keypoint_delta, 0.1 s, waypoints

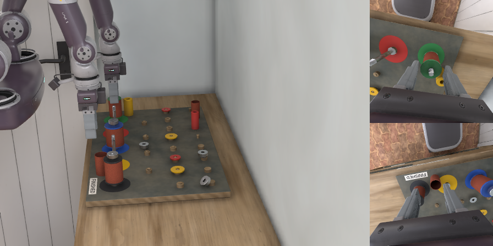R -267 637 1459, 0 100 0, -10 0 100, 52. L -254 692 1862, 0 100 1, -10 -1 99, 55. Base. Camera 798, -1 39 92, 100 2 0

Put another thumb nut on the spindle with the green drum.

R500499499500501501500501501 L500488499501499502500500502 B500500500
